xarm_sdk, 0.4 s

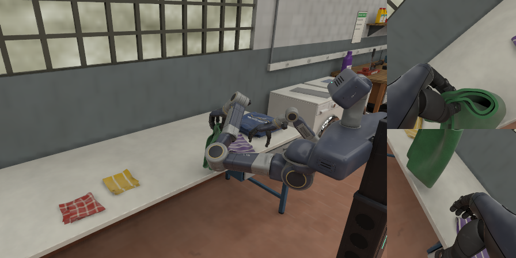R 515 -127 951, 17 12 -98, 80 56 21, 78, tips 15 0 124, 21 93 125, 4 93 125, -12 93 122, -27 92 108. L 612 102 1070, 18 0 -98, -98 0 -18, 5, tips 14 -33 125, 21 -53 126, 4 -53 125, -13 -48 121, -27 -49 109. Base. Camera -309 988 1611, 72 -57 -40, -62 -79 0
right.set_servo_cartesian([515.4, -126.8, 951.4, 168.2, 0.1, 125.0])
right.set_gripper_position(691)
right.move_thumb(15.0, 0.2, 124.4)
right.move_index(20.8, 93.4, 125.4)
right.move_middle(4.4, 93.1, 125.3)
right.move_ring(-12.4, 93.3, 121.9)
right.move_little(-27.5, 92.4, 108.0)
left.set_servo_cartesian([612.4, 101.8, 1070.4, -169.9, 0.2, -90.2])
left.set_gripper_position(44)
left.move_thumb(14.4, -33.1, 125.1)
left.move_index(20.8, -53.1, 126.4)
left.move_middle(4.1, -53.0, 125.1)
left.move_ring(-12.8, -47.9, 121.4)
left.move_little(-27.1, -48.9, 109.5)
base.move(0.0, 0.0, 0.0)

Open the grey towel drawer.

right.set_servo_cartesian([514.6, -127.8, 951.6, 168.1, 0.1, 125.0])
right.set_gripper_position(692)
right.move_thumb(14.8, 0.2, 124.4)
right.move_index(20.7, 93.6, 125.4)
right.move_ring(-12.3, 93.5, 121.9)
right.move_little(-28.0, 94.8, 106.9)
left.set_servo_cartesian([611.5, 100.7, 1071.2, -170.0, 0.3, -90.2])
left.set_gripper_position(0)
left.move_thumb(17.4, -59.0, 115.3)
left.move_index(19.6, -38.5, 120.5)
left.move_middle(4.1, -47.3, 122.2)
left.move_ring(-12.7, -47.3, 121.1)
left.move_little(-27.0, -48.8, 109.4)
base.move(-21.3, -125.2, -0.1)
